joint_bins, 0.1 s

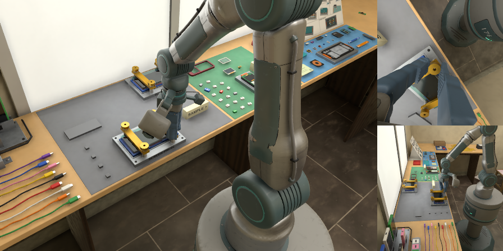R joints 26 10 132 3 41 -45, 358 -151 57, -3 6 -100, -28 96 6, 24. Torso joints 38. Base. Camera 22 474 760, 30 -67 -68, -88 -47 6

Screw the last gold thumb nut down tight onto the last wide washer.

129 128 128 130 126 170 43 128 128 128 128
